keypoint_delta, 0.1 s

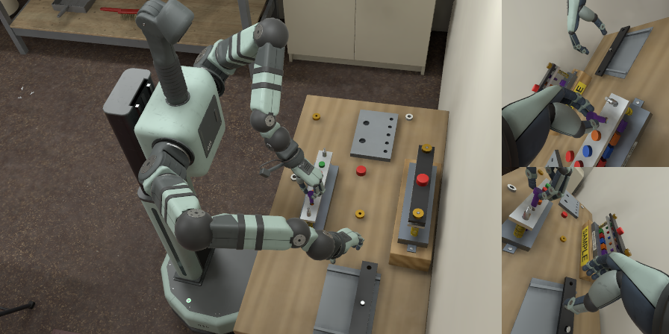R 77 1305 718, 0 100 0, 72 0 69, 58, tips 13 4 105, 17 74 105, 3 75 106, -10 75 102. L 6 1308 913, 1 100 -1, -85 1 53, 13, tips 12 -26 104, 19 -51 105, 5 -52 105, -8 -36 48. Base. Camera 1461, -10 78 61, 99 13 0

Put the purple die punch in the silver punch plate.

R500500500496500497503500503t500500500i500500500m500500500r500500500 L505502497504498498481500512t500494498i500502499m500504498r500500499 B500500500
